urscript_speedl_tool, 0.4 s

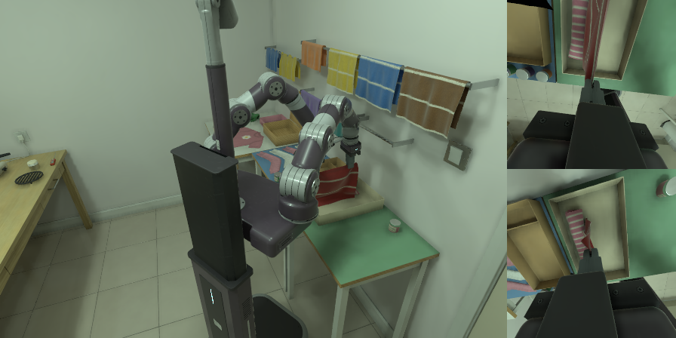R 411 712 1210, 10 99 3, 24 1 -97, 2. L 242 716 1162, 9 100 2, 25 0 -97, 3. Base. Camera 927, -3 50 86, 100 6 0

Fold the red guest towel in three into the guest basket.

speedl(in_tool([0.002, 0.051, 0.054, -0.01, -0.06, 0.00]), a=5) # right
rq_move(246) # right
speedl(in_tool([0.004, 0.050, 0.054, -0.01, -0.08, 0.00]), a=5) # left
rq_move(246) # left
set_base([0.000, 0.000, 0.000])
